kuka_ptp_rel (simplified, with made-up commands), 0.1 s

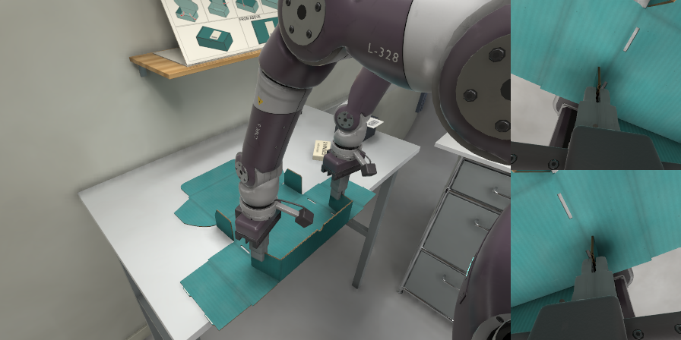R joints -7 48 20 93 -1 19 20, 462 -139 967, 0 0 -100, -21 -98 0, 3. L joints -6 45 26 89 0 20 22, 461 144 967, 0 0 -100, 28 -96 0, 3. Torso joints 877. Base. Camera 160 417 1466, 61 -54 -58, -67 -74 -2

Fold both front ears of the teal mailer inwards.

R: PTP_REL {A1 -0.68, A2 -0.12, A3 0.15, A4 -0.01, A5 0.93, A6 -0.29, A7 -6.16}
R: GRIP(4.5)
L: PTP_REL {A1 -0.66, A2 -0.08, A3 0.07, A4 -0.01, A5 0.35, A6 -0.17, A7 -5.45}
L: GRIP(4.6)
